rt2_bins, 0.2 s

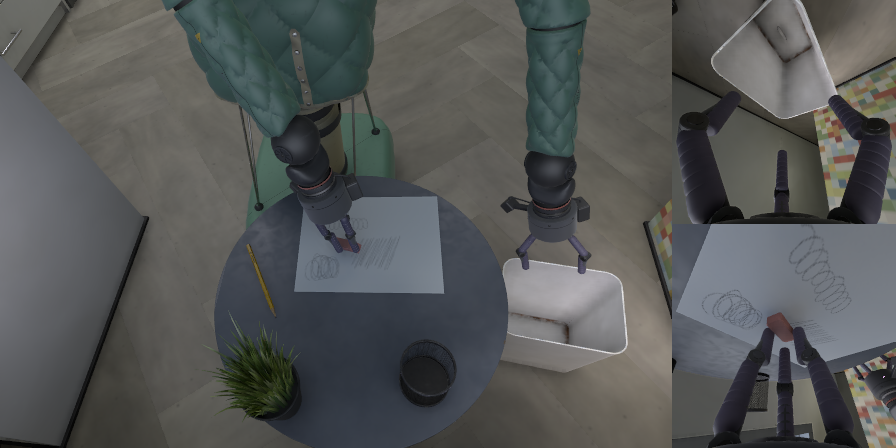R 434 137 519, 22 27 -94, -97 19 -18, 26. L 404 549 405, 26 26 -93, -94 29 -18, 102. Camera 842 222 1259, -51 -13 -85, -7 99 -10

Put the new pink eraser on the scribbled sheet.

0 125 133 119 128 128 126 159 128 128 128 128 128 128 0
